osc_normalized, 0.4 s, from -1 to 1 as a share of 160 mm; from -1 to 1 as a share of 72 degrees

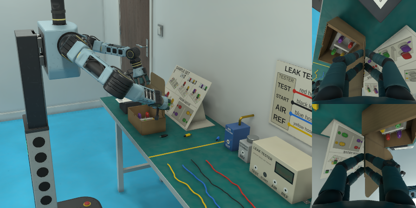R 525 -151 173, 53 70 -48, -80 60 -1, 0, tips 19 -4 131, 19 8 131, -19 8 130, -19 -5 130. L 529 124 175, 21 -27 -94, 79 62 0, 0, tips 19 6 130, 19 -6 130, -19 -8 130, -19 5 130. Base. Camera -181 -1689 831, 37 86 -36, 92 -40 1

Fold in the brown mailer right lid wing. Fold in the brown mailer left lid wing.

[-0.051, 0.056, 0.008, 0.005, -0.001, -0.195, 1.00, 0.000, 0.000, 0.000, 0.000, 0.000, 0.000, 0.000, 0.000, 0.000, 0.000, 0.000, 0.000, -0.042, -0.048, -0.003, 0.005, 0.000, 0.198, 1.00, 0.000, 0.000, 0.000, 0.000, 0.000, 0.000, 0.000, 0.000, 0.000, 0.000, 0.000, 0.000, 0.000, 0.000, 0.000]
